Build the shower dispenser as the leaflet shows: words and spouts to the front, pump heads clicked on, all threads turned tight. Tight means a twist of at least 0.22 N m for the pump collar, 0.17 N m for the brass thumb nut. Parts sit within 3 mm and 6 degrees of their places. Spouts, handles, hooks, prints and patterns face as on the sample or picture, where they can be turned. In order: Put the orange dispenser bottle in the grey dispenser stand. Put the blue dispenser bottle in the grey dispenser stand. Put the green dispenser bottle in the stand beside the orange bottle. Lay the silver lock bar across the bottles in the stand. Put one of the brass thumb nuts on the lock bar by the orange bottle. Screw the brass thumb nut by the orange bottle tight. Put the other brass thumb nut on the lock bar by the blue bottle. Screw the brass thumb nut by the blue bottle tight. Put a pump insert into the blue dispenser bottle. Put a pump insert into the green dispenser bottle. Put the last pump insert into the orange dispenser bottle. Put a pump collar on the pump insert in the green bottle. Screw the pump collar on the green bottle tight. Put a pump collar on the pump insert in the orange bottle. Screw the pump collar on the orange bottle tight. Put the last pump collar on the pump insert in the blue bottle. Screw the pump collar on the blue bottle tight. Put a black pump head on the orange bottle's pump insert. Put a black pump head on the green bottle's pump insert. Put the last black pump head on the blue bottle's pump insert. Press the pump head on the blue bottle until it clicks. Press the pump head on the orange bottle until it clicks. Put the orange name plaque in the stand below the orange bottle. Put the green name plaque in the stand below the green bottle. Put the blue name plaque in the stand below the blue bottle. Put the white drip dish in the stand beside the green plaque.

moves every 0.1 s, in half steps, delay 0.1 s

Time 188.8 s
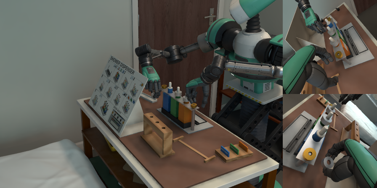C523 R512665645500600500534500406025t515527624i523568626m506567625r490540559l479540554e540647733 L554656586501600500560500420042t515482624i524425625m507425625r490460566l478461559e646608539

R534404495499518498500r500501498l500501498
R545408496499518498500
R553416494500518500500
R563442493500522500500r499501499l500501499
R565472492499526498500
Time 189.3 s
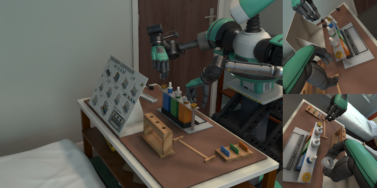C523 R525643644499600500517500401025t515527624i523568626m506567625r490541557l479541552e538641734 L554656586501600500560500420042t515482624i524425625m507425625r490460566l478461559e646608539

R544512494499522498500
R518542498500514500500r500502499
R502536499500506500500
R500514500499502498500
hold
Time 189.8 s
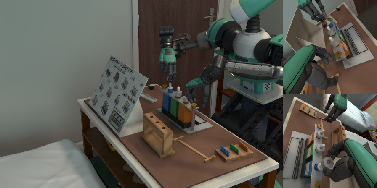C523 R531648643500600499504499400025t515527624i523568626m506567625r490543556l478542551e540643737 L554656586501600500560500420042t515482624i524425625m507425625r490460566l478461559e646608539

hold
R498510501
R497520503499500498500
R497526503499500496500
R497524503
